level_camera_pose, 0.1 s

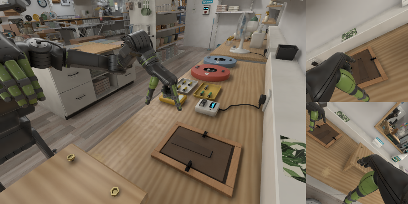R -295 151 310, 0 100 0, 84 0 -54, 96, tips 15 -12 123, 21 106 124, 4 106 125, -13 107 122, -28 104 102. L 28 273 435, -4 98 -20, -90 5 44, 71, tips 15 12 123, 15 -105 124, 7 -44 74, -10 -40 66, -21 -39 59. Camera 440, -1 52 86, 100 2 0
R426538328500600500584500446096t500500500i500500500m500500500r500500500l500500500 L507568359496598480410505544071t500500500i500500500m500500500r500500500l500500500

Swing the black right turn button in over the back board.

done
